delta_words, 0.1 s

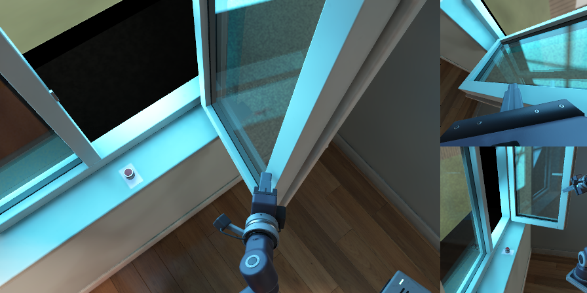R 109 824 270, 16 53 83, 2 -84 54, 0. Camera 1198, 0 92 39, 100 0 0

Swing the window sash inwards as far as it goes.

R left 4 up 3 near 5 open 15
